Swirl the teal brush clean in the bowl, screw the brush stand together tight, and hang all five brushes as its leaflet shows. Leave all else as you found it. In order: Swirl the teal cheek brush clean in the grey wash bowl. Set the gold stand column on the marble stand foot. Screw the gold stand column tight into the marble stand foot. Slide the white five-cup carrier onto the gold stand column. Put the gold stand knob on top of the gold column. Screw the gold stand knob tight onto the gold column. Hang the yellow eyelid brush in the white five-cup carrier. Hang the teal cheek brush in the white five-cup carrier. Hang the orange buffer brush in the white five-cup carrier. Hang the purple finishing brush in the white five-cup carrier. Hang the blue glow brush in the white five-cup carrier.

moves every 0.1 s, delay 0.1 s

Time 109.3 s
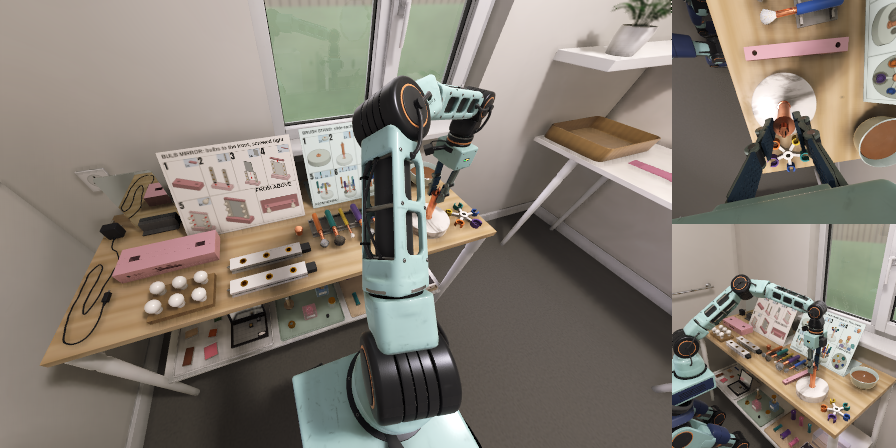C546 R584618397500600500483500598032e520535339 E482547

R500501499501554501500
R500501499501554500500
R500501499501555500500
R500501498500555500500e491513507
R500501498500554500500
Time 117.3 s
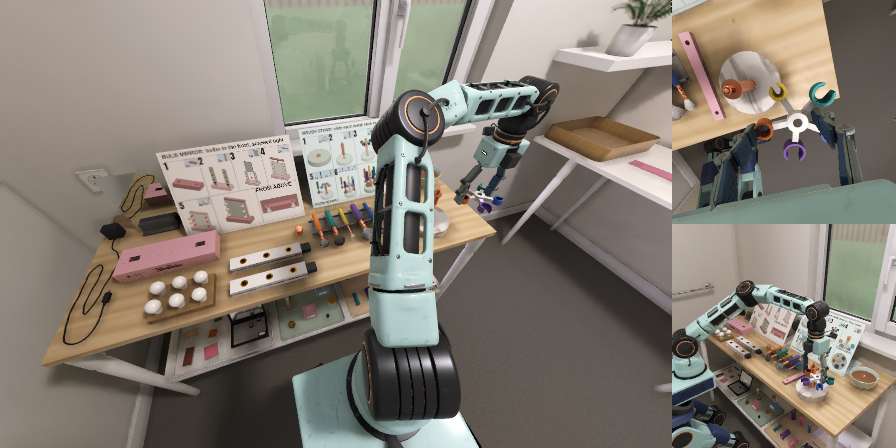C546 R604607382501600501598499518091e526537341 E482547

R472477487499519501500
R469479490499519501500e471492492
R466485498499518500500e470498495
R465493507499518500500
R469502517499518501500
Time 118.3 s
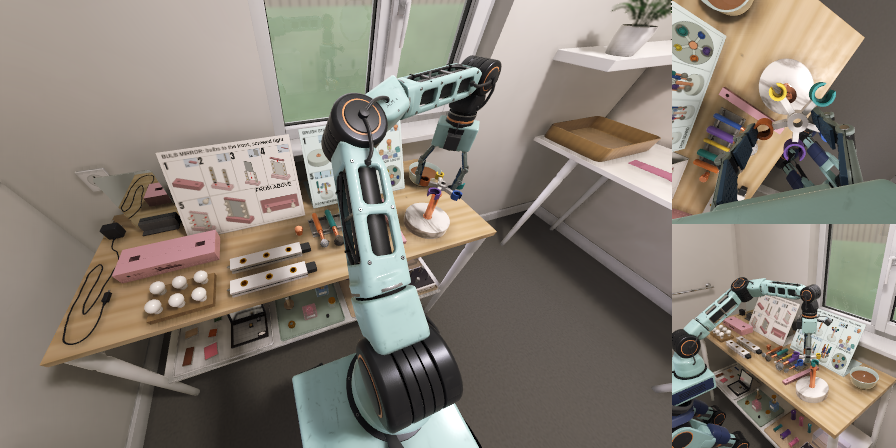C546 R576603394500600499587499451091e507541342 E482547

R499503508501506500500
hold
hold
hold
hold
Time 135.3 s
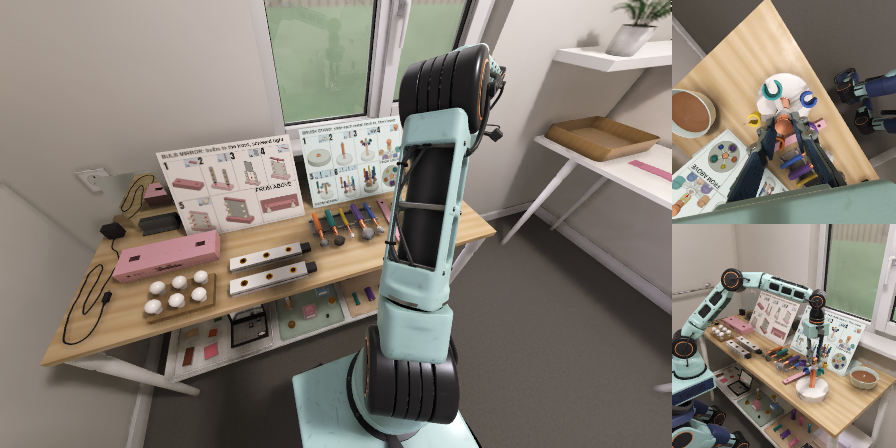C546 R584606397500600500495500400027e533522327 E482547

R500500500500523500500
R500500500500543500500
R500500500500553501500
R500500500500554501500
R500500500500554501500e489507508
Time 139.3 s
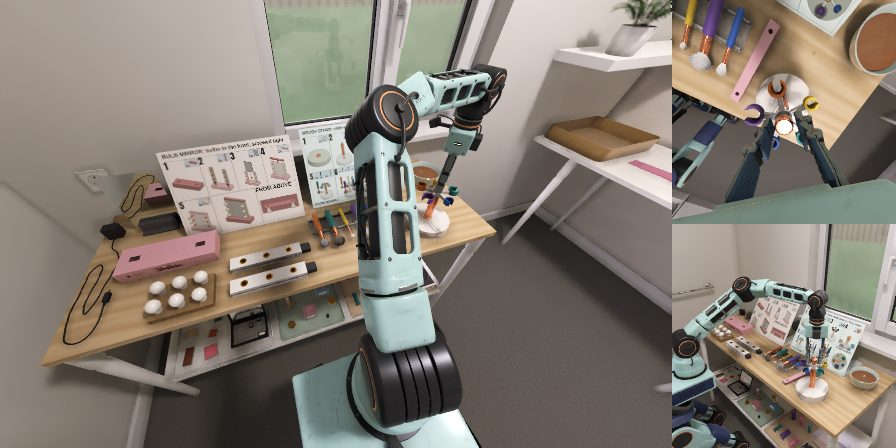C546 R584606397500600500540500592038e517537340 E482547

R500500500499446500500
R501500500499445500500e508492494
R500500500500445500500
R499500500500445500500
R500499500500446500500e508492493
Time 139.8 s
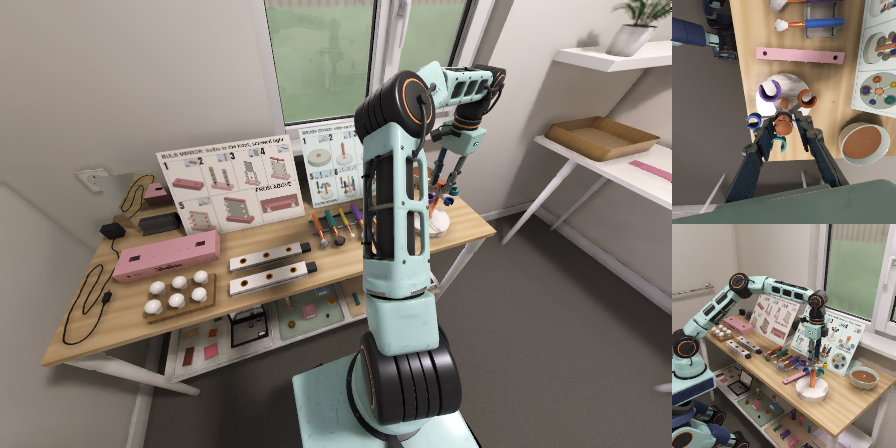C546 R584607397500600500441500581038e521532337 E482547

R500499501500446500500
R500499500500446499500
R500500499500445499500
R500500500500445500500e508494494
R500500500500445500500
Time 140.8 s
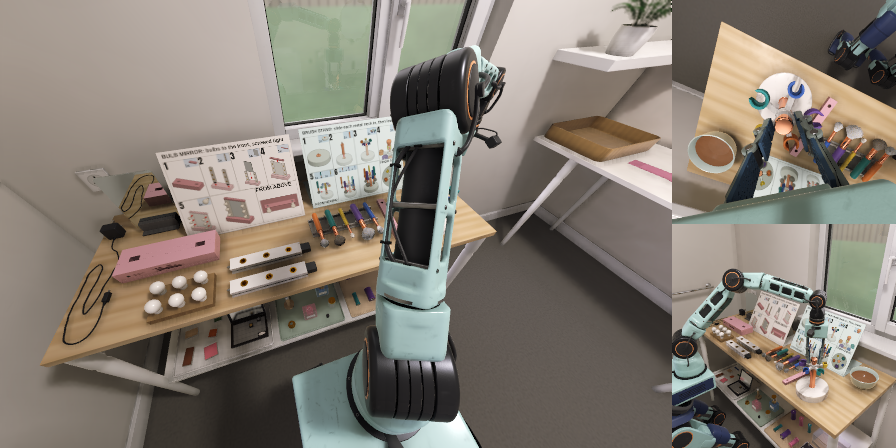C546 R584607397500600500452500413038e531523328 E482547

hold
R500500500500500500475
hold
hold
hold
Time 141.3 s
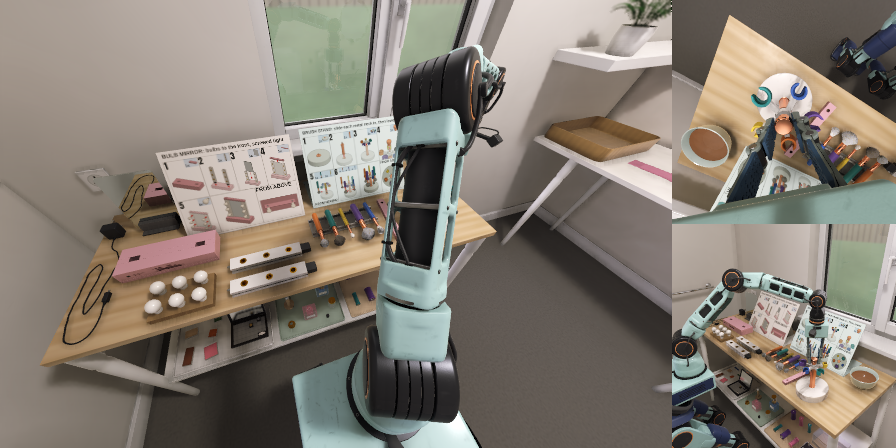C546 R584606397500600500455500411028e532523328 E482547

hold
hold
R500500500500504500500
R500500500500523500500e493504505
R500500500500544501500
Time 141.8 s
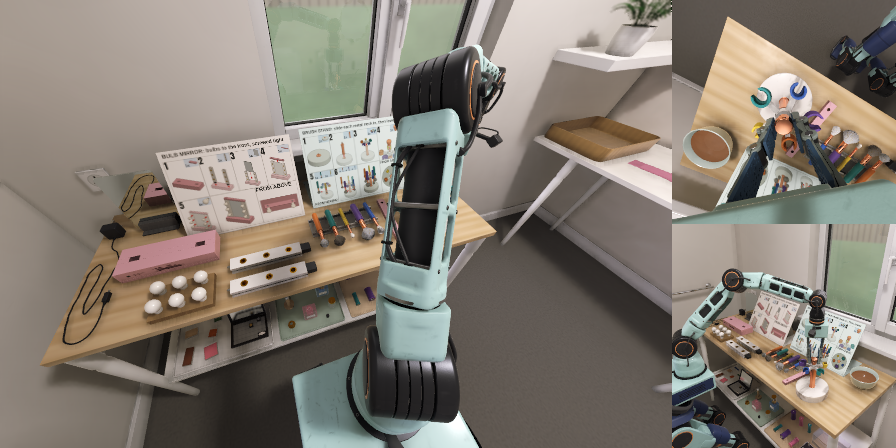C546 R584606397500600500449500414027e532523328 E482547

R500500500500553501500
R500500500500554500500
R499500500500554500500e489507508
R500500500500555501500
R499500500500555501500
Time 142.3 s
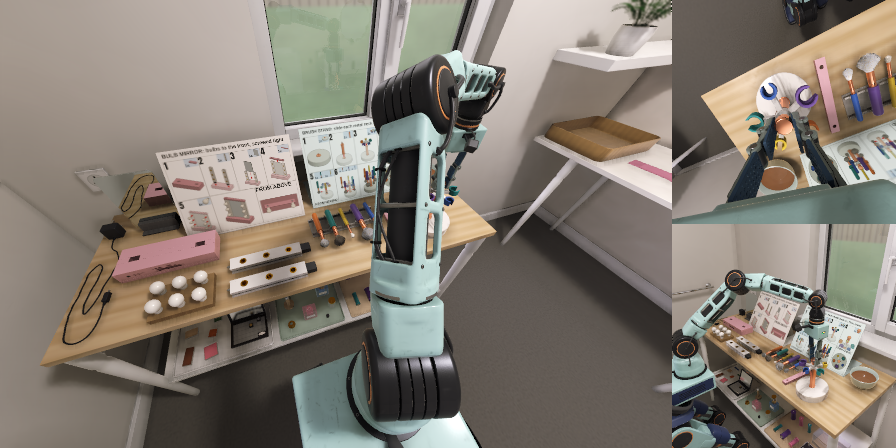C546 R584606397500600500400500496027e526526332 E482547

R499500500500555501500e490509508
R499500500501555501500
R499500500501555501500
R499500500501555501500
R499500500501554501500e492511508
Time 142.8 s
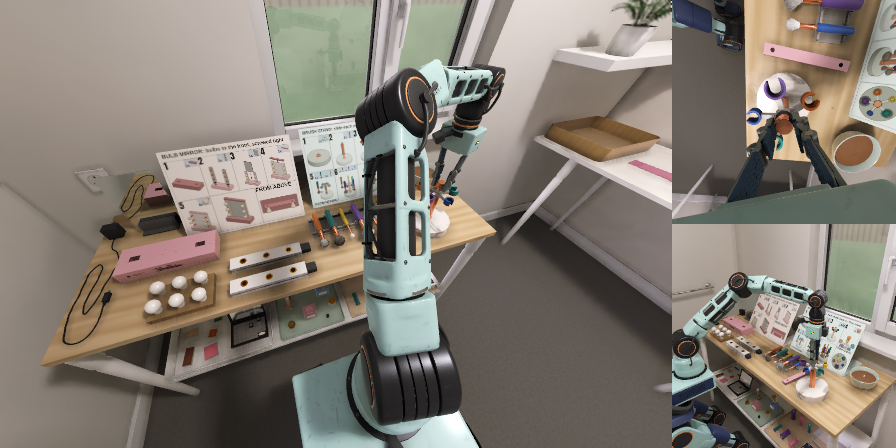C546 R584607397501600499455501590027e521532337 E482547

R499500500501554501500
R499500500501555501500
R499500500501554501500
R499500500501554500500e492510507
R499500500501555500500
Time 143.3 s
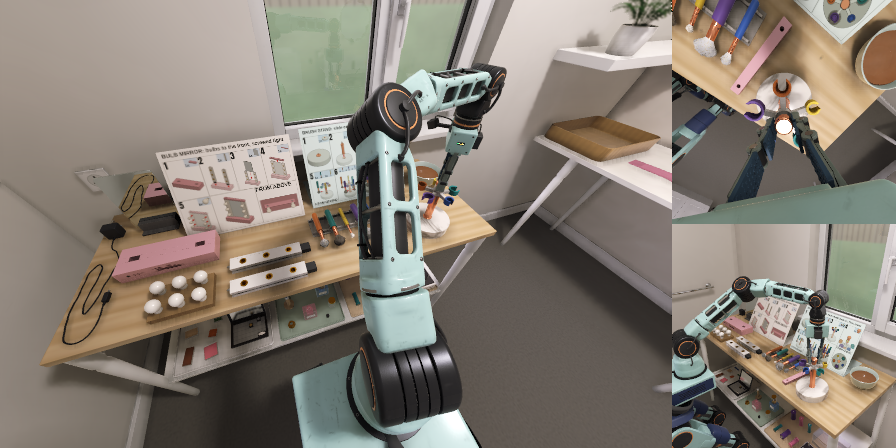C546 R584606397500600499545501589027e518536340 E482547

R499501501501555500500
R499501501501555500500e493512507
R499501501501554500500
R499501501500555499500
R499501501500551499510e495511505
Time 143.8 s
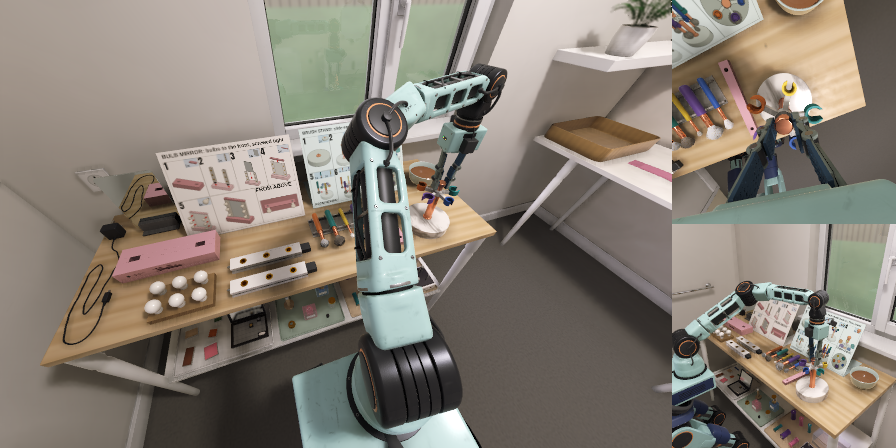C546 R584607397500600500600500496027e515544345 E482547

R499501501500532499500
hold
hold
R501500499500500500500
hold
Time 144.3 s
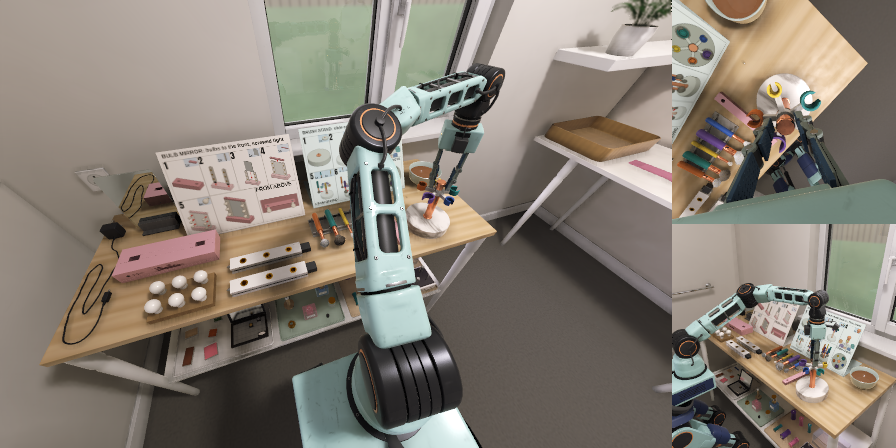C546 R584606398500600500595500468038e514545345 E482547

hold
R500500500500477500500
R500500500500454500500e502491496
R501499500500446500500
R500500500500445500500
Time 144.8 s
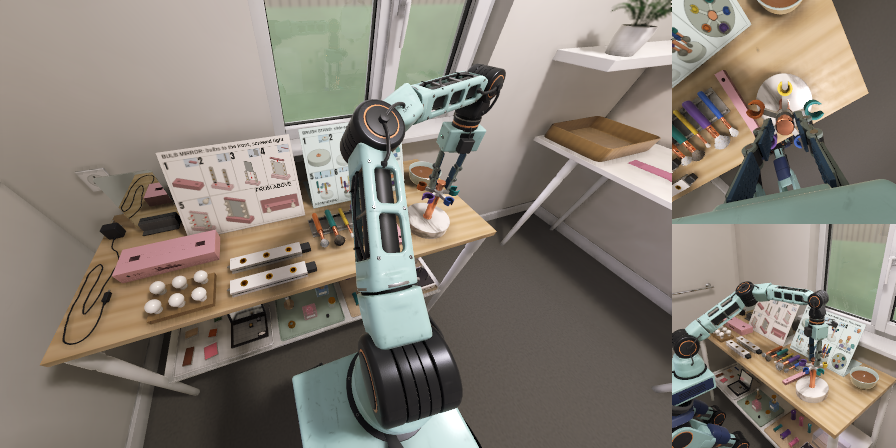C546 R584607397500600500598500522038e515542344 E482547

R500500500500445500500e503490493
R500499499500445499500
R501499500500445499500
R500499500500446500500e506490494
R500500500500445500500
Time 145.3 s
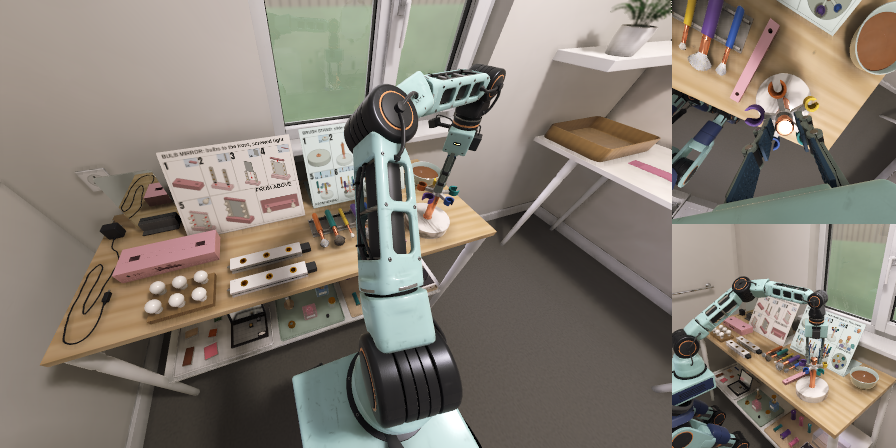C546 R584606397500600500530500595038e518536340 E482547

R500500500500446500500
R501500500500446500500e507491493
R500500500500446500500
R499500500500445499500
R500499500500446499500
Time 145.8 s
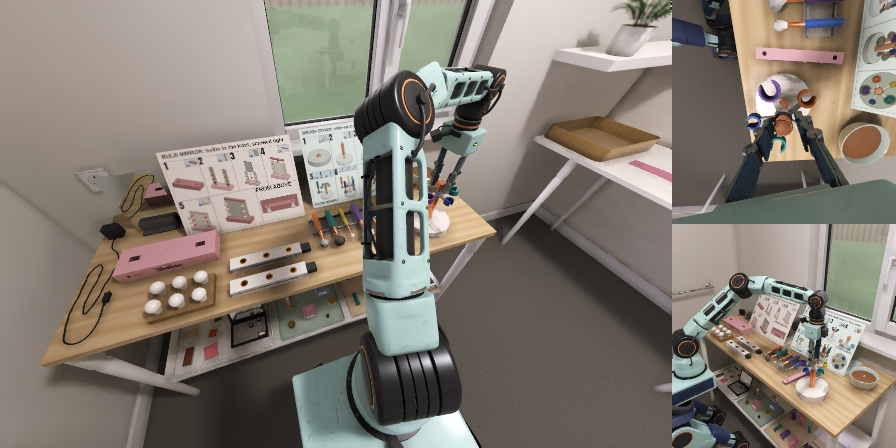C546 R584607397500600500433500575038e522530335 E482547

R500500500500445500500e508494494
R501500500499446500500
R500500500500446499500
R500499500500445499500
R500500500500445500500
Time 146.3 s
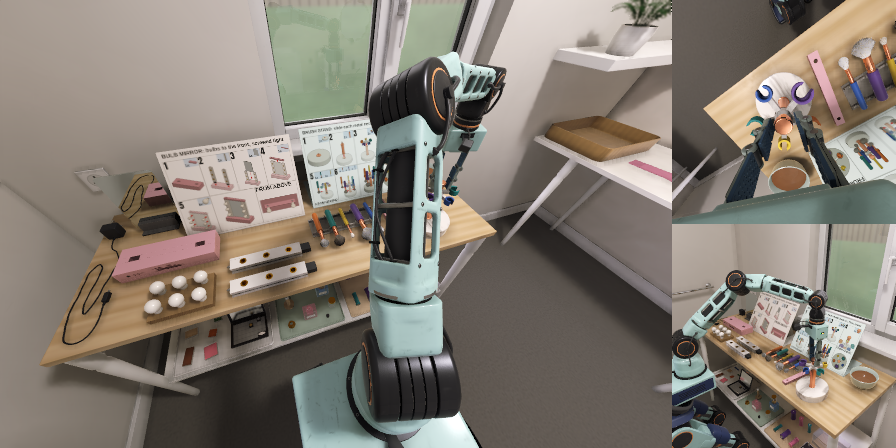C546 R584606397500600500402500481038e527526332 E482547

R501500501500445500500e509495495
R500500500500446499500
R499499500500449499500
R500499500500468500500
R501500500
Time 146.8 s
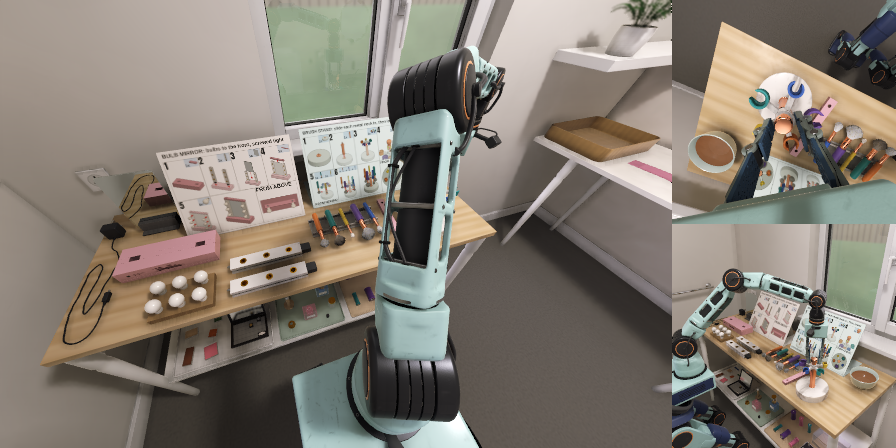C546 R584607398500600500454500411038e531523328 E482547

hold
R500500500500501500475
hold
R500500500500500500500
hold
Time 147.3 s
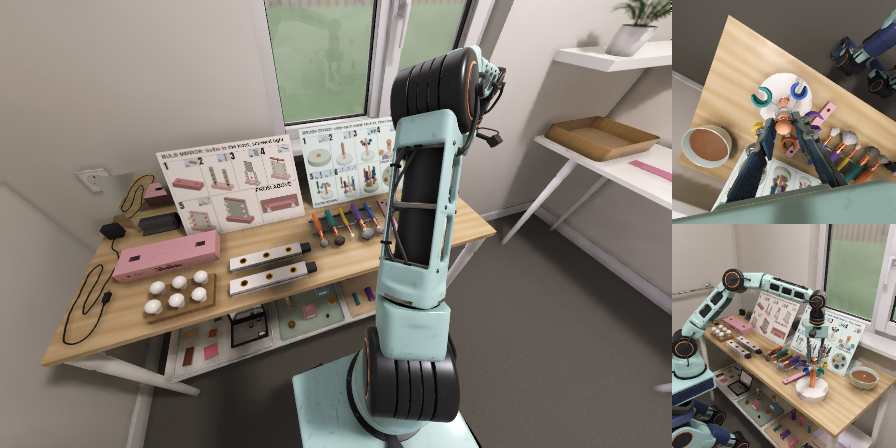C546 R584607397500600500455500411029e532523328 E482547

hold
hold
R500500500500504500500
R500500500500523500500
R500500500500543500500
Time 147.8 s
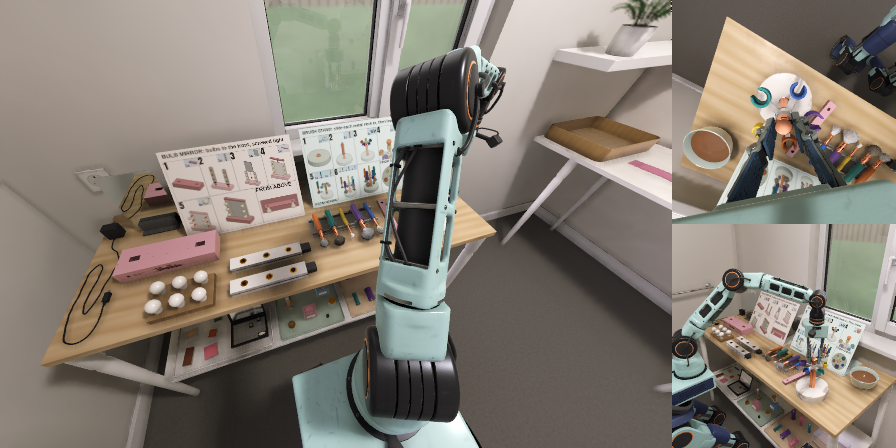C546 R584607397500600500442500418027e531524329 E482547

R500500500500553500500e489507508
R500500500500555500500
R499500500500555500500
R500500500500554501500
R499500500500554501500e490509509
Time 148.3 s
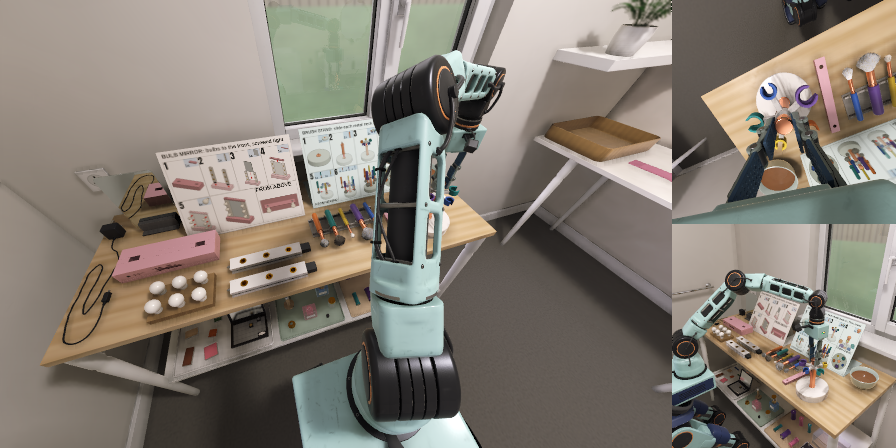C546 R584607397500600500400500507027e526527332 E482547

R499500500500555501500
R499500500500555501500
R499500500500555501500
R499500500501554501500e491510508
R499501500501554501500
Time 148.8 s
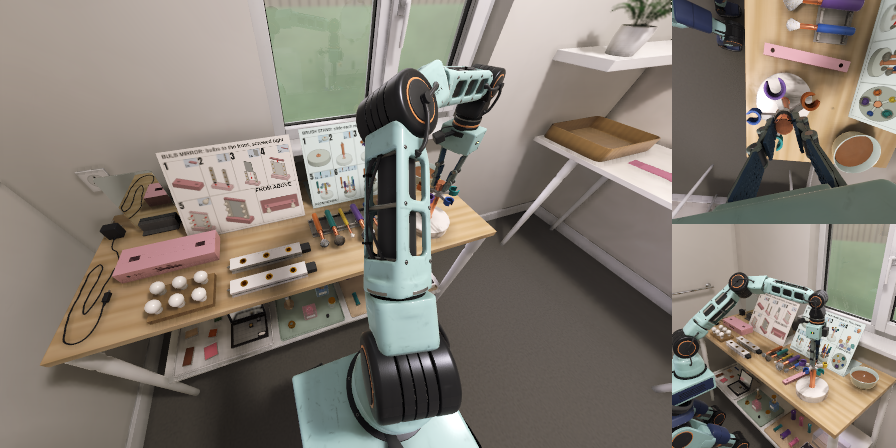C546 R584607397500600500455500589027e521532337 E482547

R499501500501555500500
R499501500501555500500
R499501500501555500500e493510507
R499501500501555501500
R499501501501555500500e493512507
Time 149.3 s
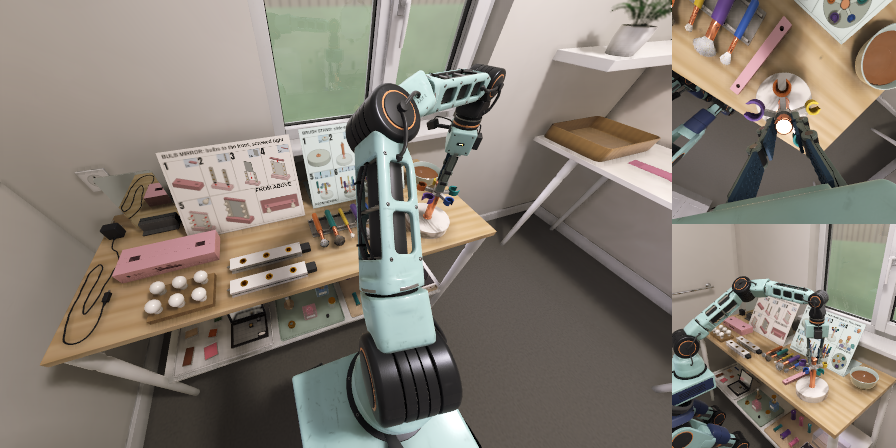C546 R585607397500600500555500584027e517538341 E482547

R499501501501554500500
R499501501501554500500e493512507
R499501501501555500500
R499501501500554500500
R499501501500551500510
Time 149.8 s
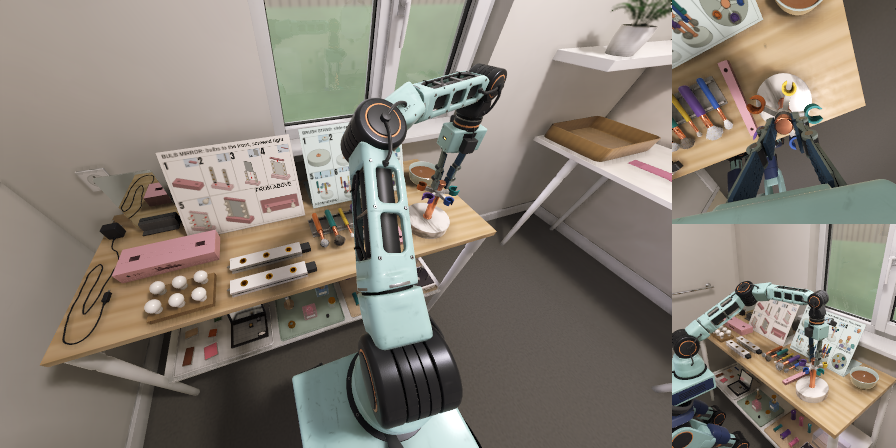C546 R584606397500600500600500496027e515544345 E482547

R499501501500531500500e496508504
R499501500500511500500
hold
hold
hold
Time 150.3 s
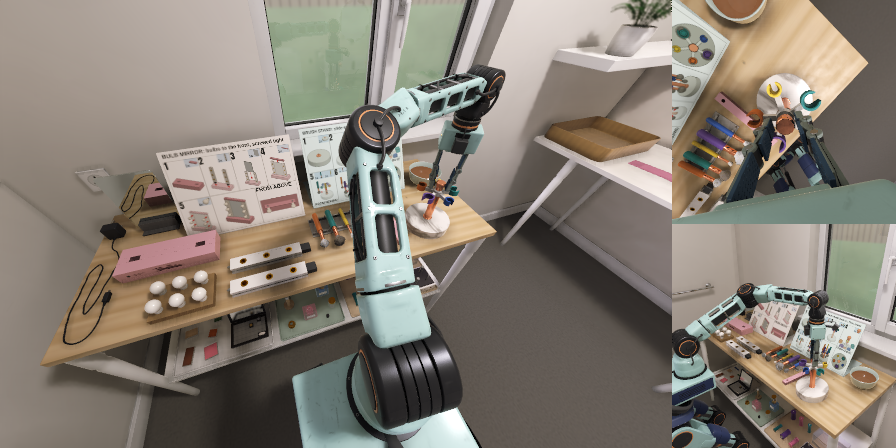C546 R584607397500600500595500468038e514546346 E482547

R501500500500477500500
R501500500500454500500
R501499500500446499500e503490494
R500499500500445499500
R500500500500445500500
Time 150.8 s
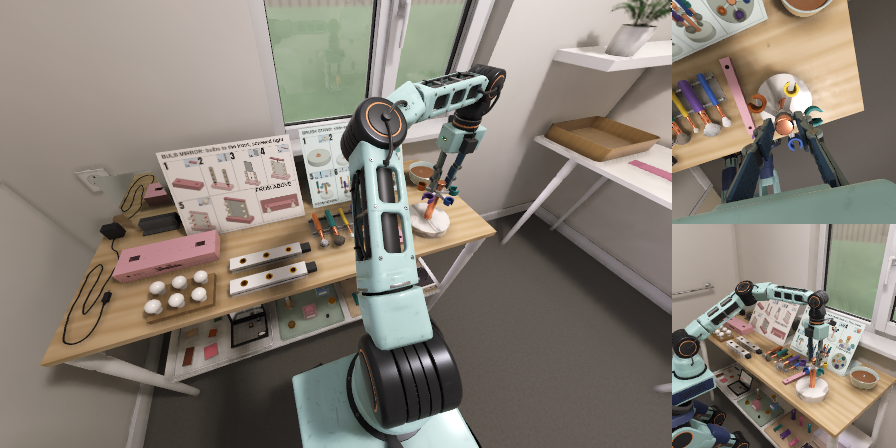C546 R584607397500600500591500542038e515541343 E482547

R500500500500446500500e505490494
R500500500500446499500
R499500500500446499500
R501499500500445500500e506490494
R501500500499445500500
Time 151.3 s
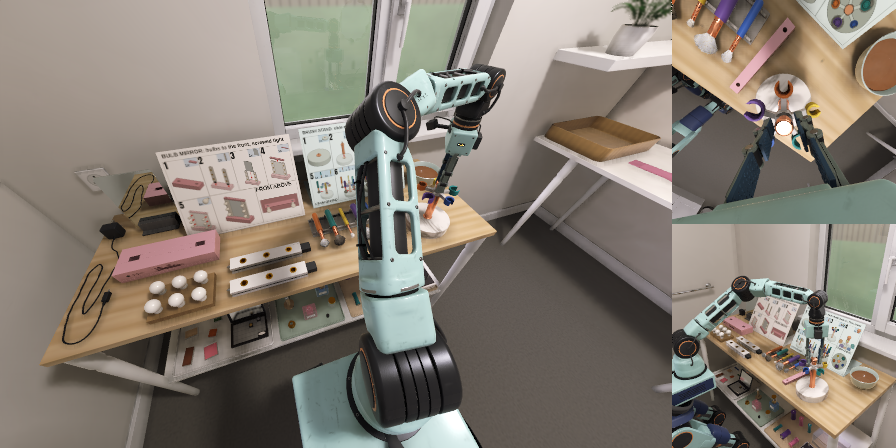C546 R584607398500600500510500600038e518535339 E482547

R500500500499446500500
R500500500500446500500
R500499500501445500500e506490492
R500500500500445500500
R500500500500446499500
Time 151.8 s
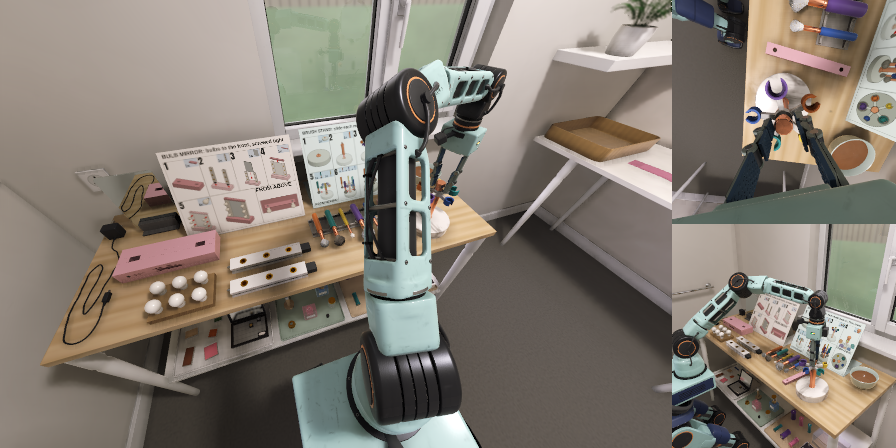C546 R584607397500600500419500559038e523530335 E482547

R500499500500446499500
R500499499500445500500e508493493
R500500500500446500500
R500501500500445500500
R500499500500446499500
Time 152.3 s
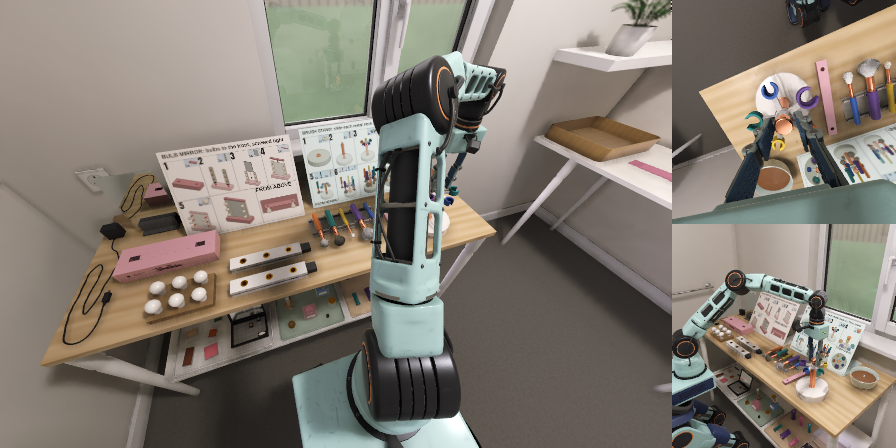C546 R584607397499600500408499460038e528526331 E482547

R500499500500446499500
R500500500500449500500e507497495
R501500500500468500500
R499500501500489500500
hold
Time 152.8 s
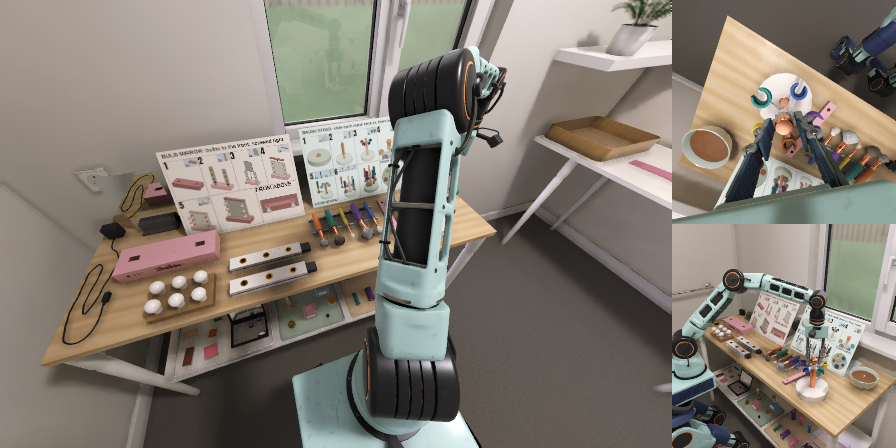C546 R584606397500600500455500411038e531524329 E482547

R500500500500500500475
hold
hold
hold
hold
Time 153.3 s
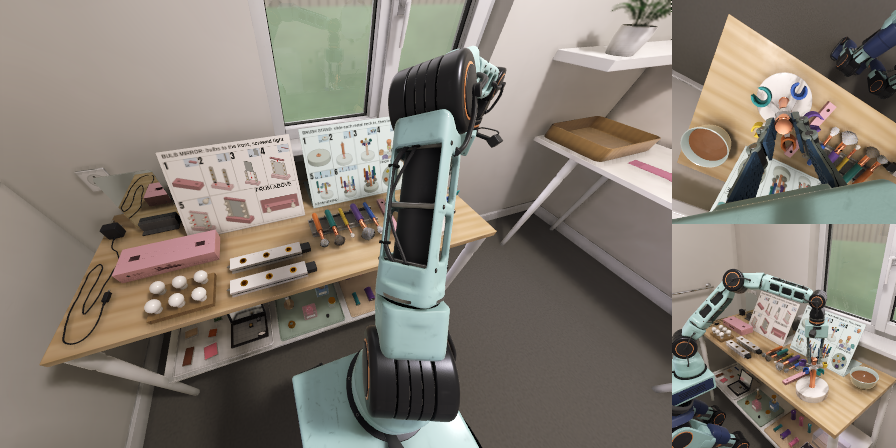C546 R584606397500600500455500411028e531524329 E482547

hold
R500500500500504500500
R500500500500523500500
R500500500500544500500
R500500500500553500500
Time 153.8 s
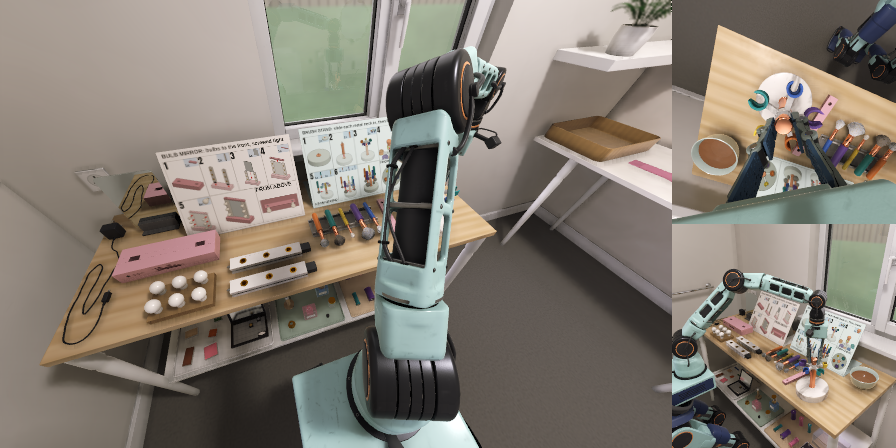C546 R584606397500600500435500424027e530524329 E482547

R500500500500555500500
R500501500500555501500e489508509
R500501500500555501500
R499501500500554500500
R499501500500554501500
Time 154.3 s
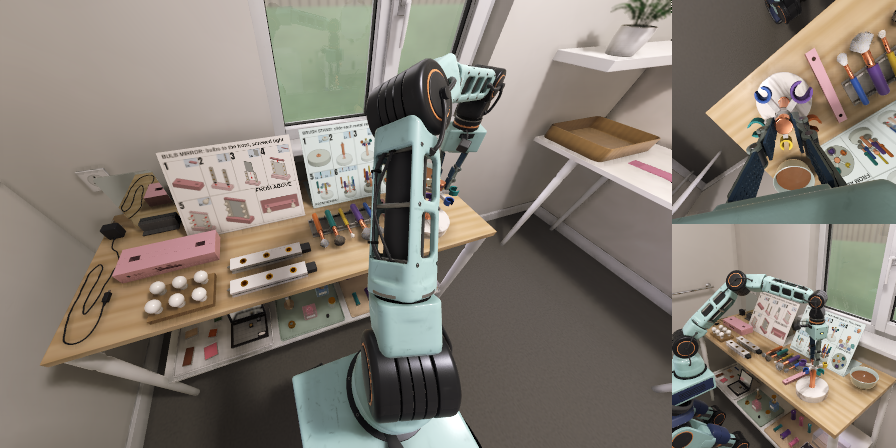C546 R584607397501600500404501527027e524528334 E482547

R499501500500555501500e492510508
R499501500500555501500
R499501500500555501500
R499501500501555501500e492510508
R499501500501554501500
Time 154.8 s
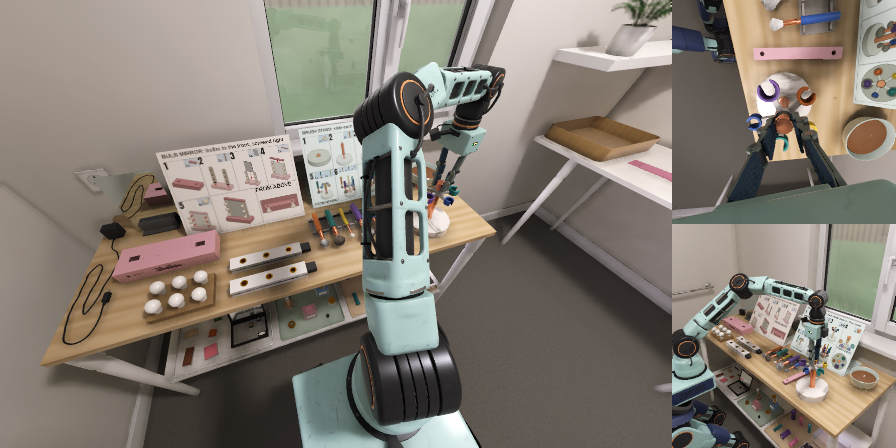C546 R585607397500600499465501594027e521532337 E482547

R499501500501554501500
R498501500501554500500e491510507
R498501501501554500500
R499501501501555500500
R499501501501555500500e493512507
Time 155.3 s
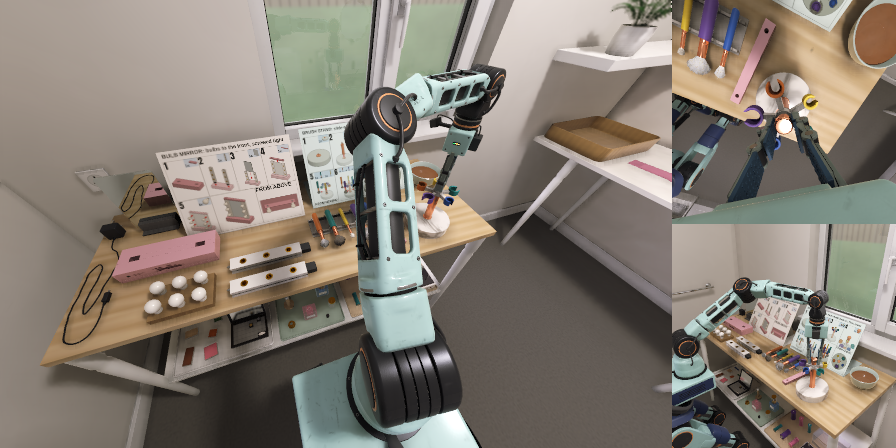C546 R585607397500600499570500571027e517539342 E482547

R499501501501555500500
R499501501501554500500
R499501501500555500500e494512506
R499501501500550500510
R499501501500531500500
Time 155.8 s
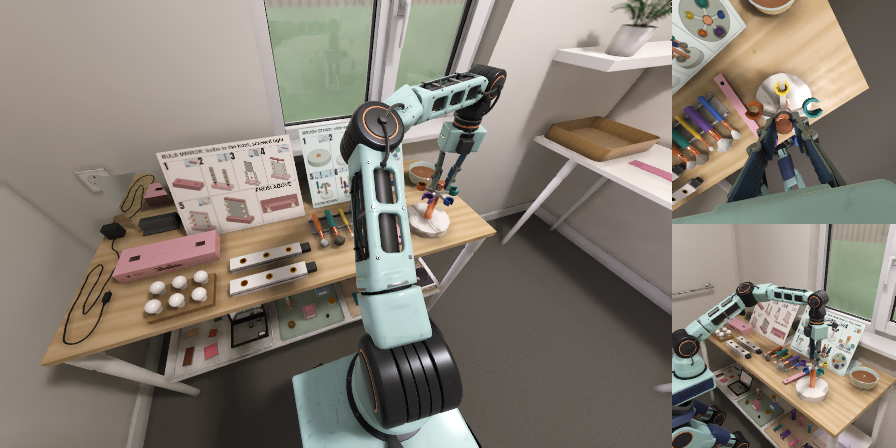C546 R584607397500600500599500486027e515544345 E482547

R499501501500511500500
hold
hold
hold
hold
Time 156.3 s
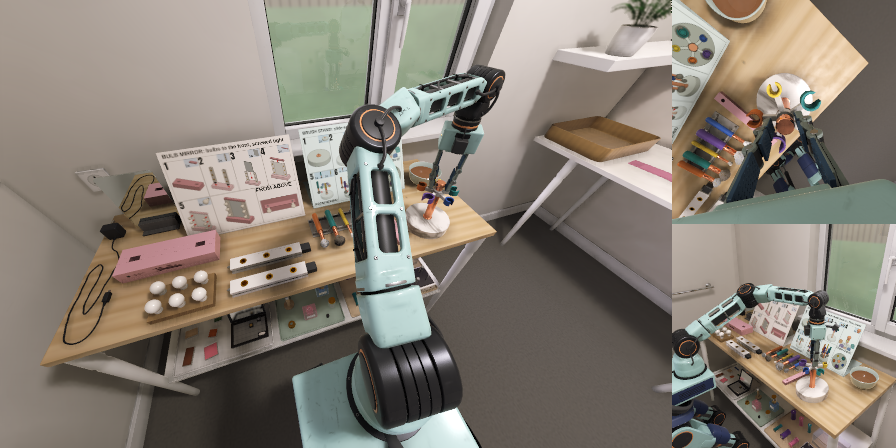C546 R584607397500600500595500468038e514546345 E482547

R500500500500477500500
R500500500500454500500e502493496
R501500500500446500500
R501500500500445499500
R500499500500445500500e503489493
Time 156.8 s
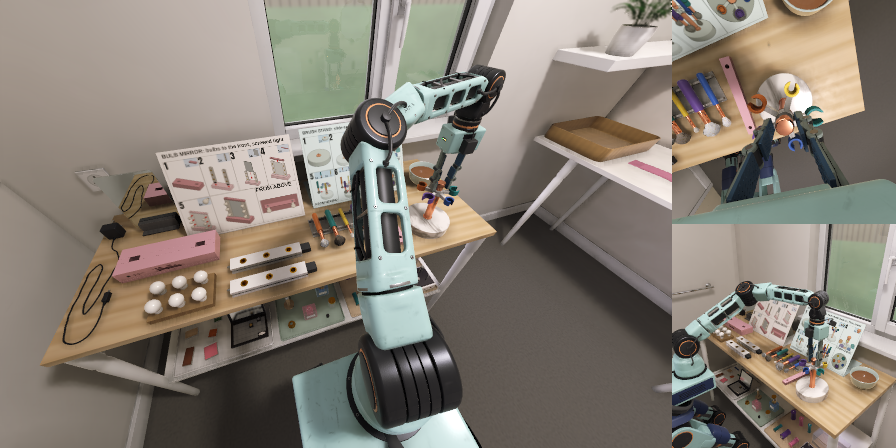C546 R584607397500600500591500542038e515541343 E482547

R499499500500446500500
R500500500500446500500
R500500499500446500500e505490493
R500500500500445500500
R500500500500445499500
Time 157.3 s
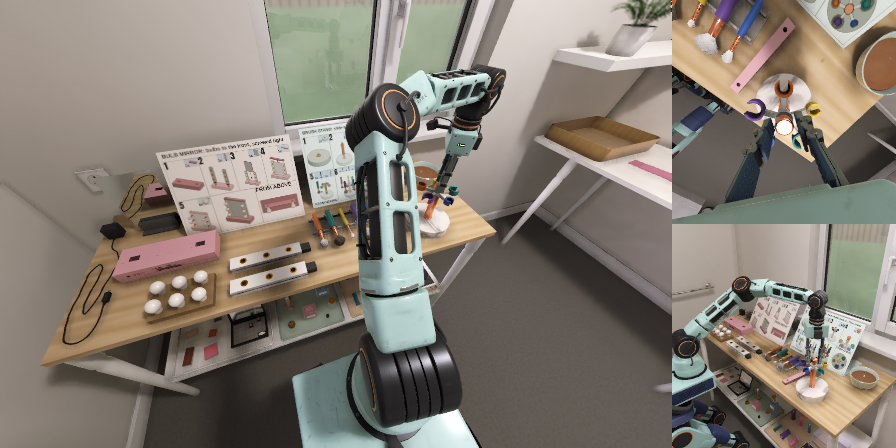C546 R584607397500600500510500600038e518535339 E482547

R501499500500446499500e506490493
R500500500500445500500
R500500501500445500500
R500499500500446500500e508492494
R500500500500445499500
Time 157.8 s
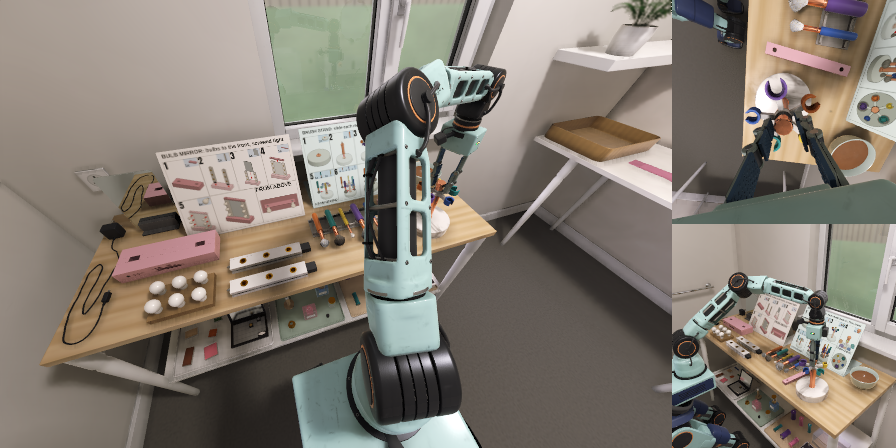C546 R584607397500600500426500567038e522531336 E482547

R500500500500446499500
R500500499499446500500
R500500500499446500500
R500500500500446500500e507494494
R500499500500446500500
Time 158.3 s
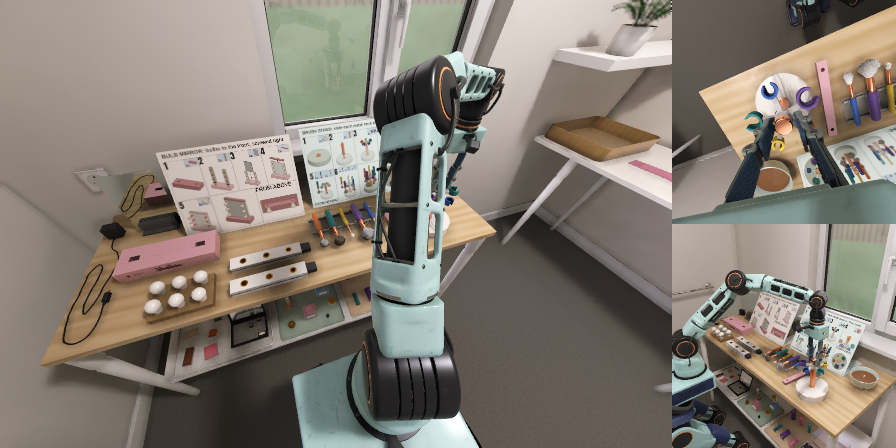C546 R584607397500600500408500461038e528526331 E482547

R500500500500445499500
R501500500500449499500
R500499500500469500500
R500500501500490500500
hold
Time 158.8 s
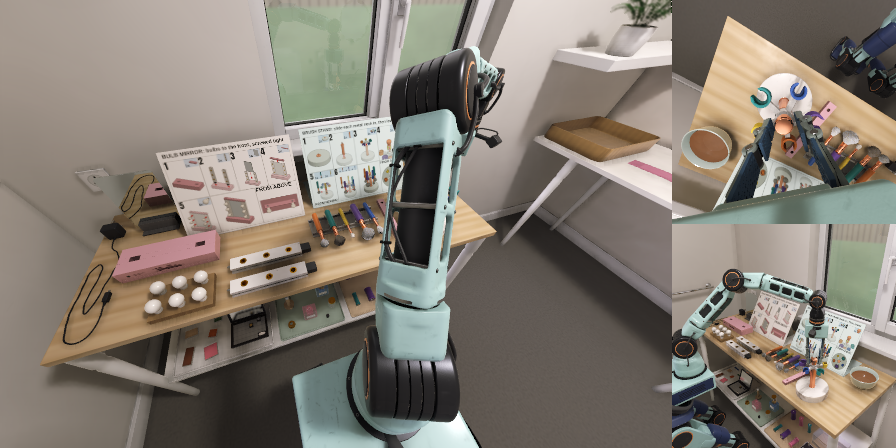C546 R584607397500600500455500411038e531524329 E482547

R500500500500500500475
hold
hold
hold
hold
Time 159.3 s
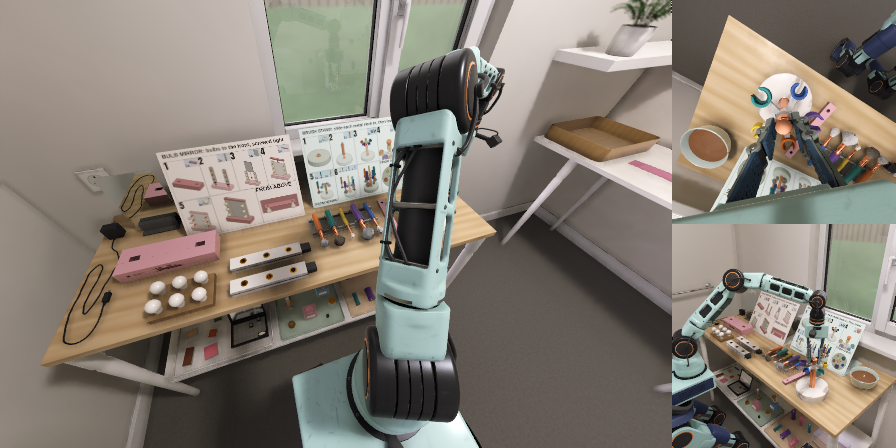C546 R584607397500600499455500411028e531524329 E482547

hold
R500500500501504500500
R500500500501523500500
R500500500500544500500e491506507
R500500500500553500500
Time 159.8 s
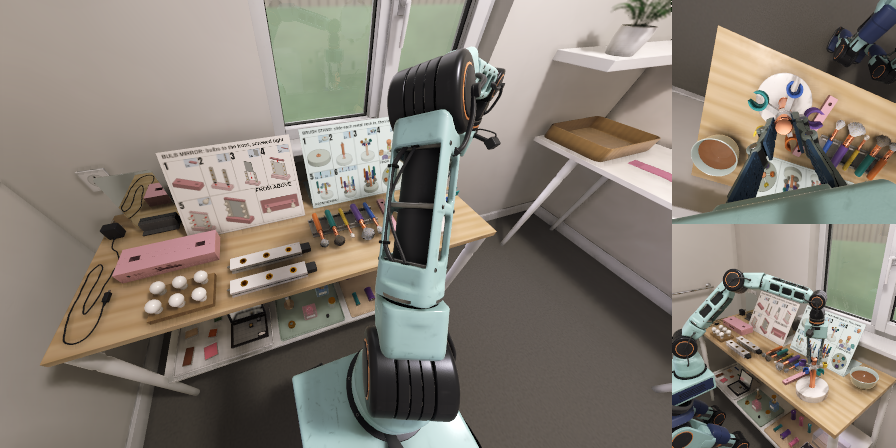C546 R584607397500600500427500431027e530525330 E482547

R500500500500554500500
R500500500500555500500e489507508
R499500500500554500500
R499500500501555500500
R499500500501555501500e491509507
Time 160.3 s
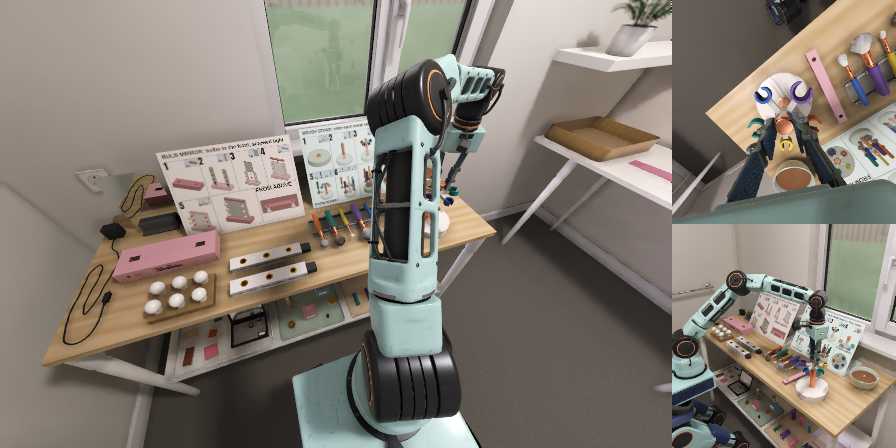C546 R584607397500600500404500527027e524528334 E482547

R499500500500555501500
R499500500500554501500
R499500500501554501500
R499500500500555501500e491511509
R499501500501555501500
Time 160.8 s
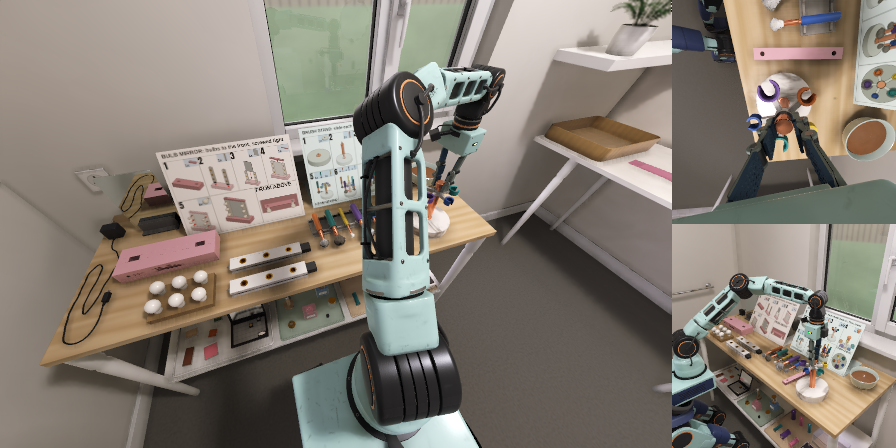C546 R584607397500600499475501597027e520534338 E482547

R499501500501554500500
R499501500501554500500
R499501500501554500500e492512507
R499501501501555500500
R499501501501555500500
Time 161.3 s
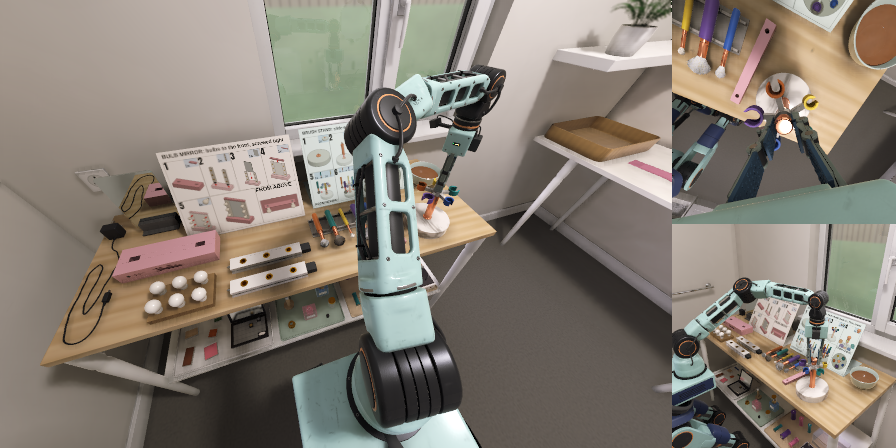C546 R584607397500600500562500578027e517538341 E482547

R499501501501555500500e493511506
R499501501500554500500
R499501501500555500500
R499501500500551500500e495511506
R499501501500532500500
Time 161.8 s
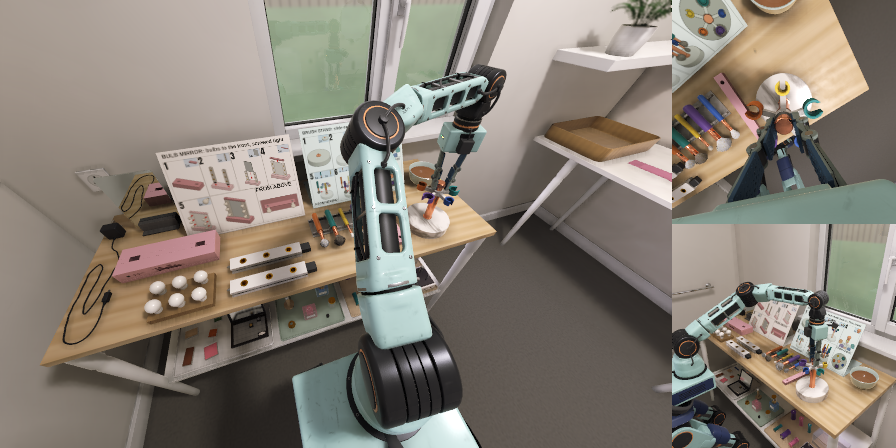C546 R584607397500600500598500478027e514545345 E482547

R499501501500512500500
R499501500500503500500
hold
R499501500500501500516
hold
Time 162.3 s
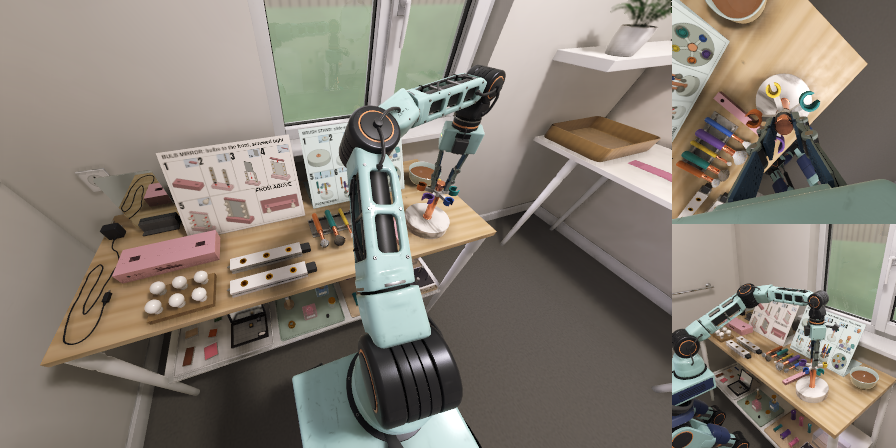C546 R584607397500600500595500469028e514546346 E482547

hold
hold
hold
hold
R500485500
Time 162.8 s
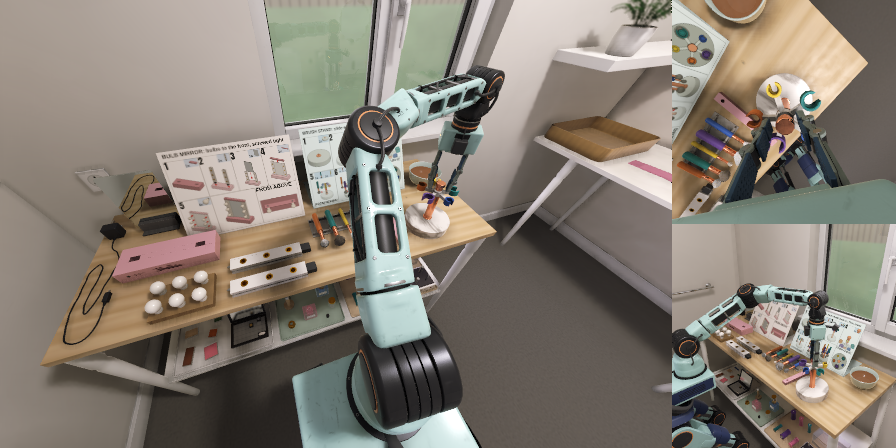C546 R584607397500600500595500468044e514546346 E482547

R497472500500499500482
R481471500499495500500
R463478502497492500500
R452486503497490500500e471495491
R451493502497490500500e469498491
